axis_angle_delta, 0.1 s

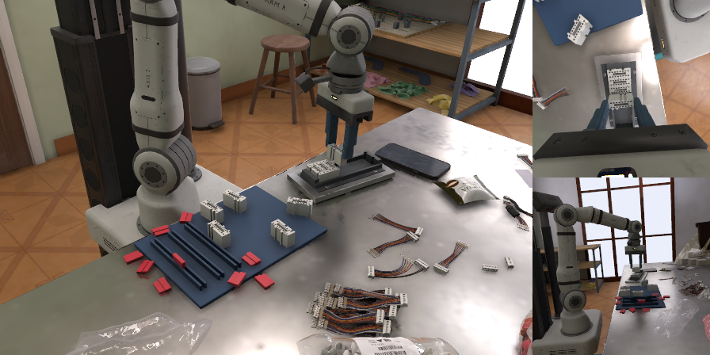R 399 177 828, -1 0 -100, -96 28 1, 43. Camera 871 -530 1271, -58 62 -52, 72 69 1

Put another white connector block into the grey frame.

position: 0.1 0.0 -0.1; rotation: 0.72 -0.69 0.00 1.1; gripper: 3.4
